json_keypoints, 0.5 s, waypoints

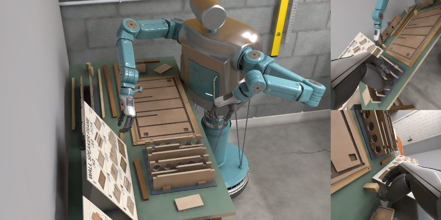R 672 -13 74, 43 -17 -88, 36 93 0, 32, tips 15 23 124, 21 70 125, 4 70 125. L 422 326 173, 0 0 -100, -64 76 0, 21, tips 15 -29 124, 21 -65 125, 4 -65 126. Base. Camera 1493 1065 1197, -56 -56 -61, -71 71 1
{"right": {"points": [619.4, 7.1, 179.9, 662.1, -37.2, 73.7, 681.0, 11.1, 73.8], "thumb": [14.8, 23.2, 124.3], "index": [21.3, 70.3, 125.5], "middle": [4.3, 70.0, 125.0]}, "left": {"points": [421.9, 326.6, 293.3, 409.0, 341.9, 173.3, 435.3, 310.7, 173.4], "thumb": [15.3, -28.8, 124.4], "index": [21.0, -64.6, 125.0], "middle": [4.3, -64.6, 125.6]}, "base": [0.0, 0.0, 0.000]}

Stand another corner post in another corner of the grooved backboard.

{"right": {"points": [618.5, 6.7, 131.5, 661.0, -38.1, 25.3, 680.4, 10.3, 25.4], "thumb": [15.0, 23.0, 124.4], "index": [21.3, 70.3, 125.4]}, "left": {"points": [421.9, 326.9, 293.2, 409.0, 342.1, 173.1, 435.2, 311.0, 173.3], "thumb": [15.5, -29.4, 123.7], "index": [21.0, -64.7, 125.0], "middle": [4.3, -64.8, 125.6]}, "base": [0.0, 0.1, 0.000]}
